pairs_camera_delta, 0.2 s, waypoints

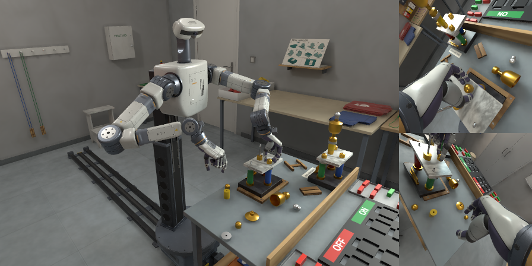R 70 155 1112, 3 92 39, 96 8 -28, 32, tips 15 14 125, 15 79 126, 7 44 74, -10 40 66, -21 39 59. L 340 126 1235, -17 94 31, -93 -5 -36, 32, tips 14 -23 124, 24 -70 125, 6 -71 125, -10 -40 66, -21 -39 60. Base. Camera 775, -3 -92 -38

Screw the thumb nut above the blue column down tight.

R: position x=+0 y=+0 z=+0 thumb thumb_x=+0 thumb_y=+0 thumb_z=+0 index index_x=+0 index_y=+1 index_z=+0 middle middle_x=+0 middle_y=+0 middle_z=-1 ring ring_x=+0 ring_y=+0 ring_z=-1 little little_x=+0 little_y=+0 little_z=+0 | L: position x=-1 y=+1 z=+2 rotation rx=-0.3 ry=-25.0 rz=-10.1 grip=-9 thumb thumb_x=+1 thumb_y=-4 thumb_z=+0 index index_x=+0 index_y=+5 index_z=+0 middle middle_x=+0 middle_y=+5 middle_z=+0 ring ring_x=+0 ring_y=+0 ring_z=+0 little little_x=+0 little_y=+0 little_z=+0 | base forward=+0 left=+0 turn_left=+0.0
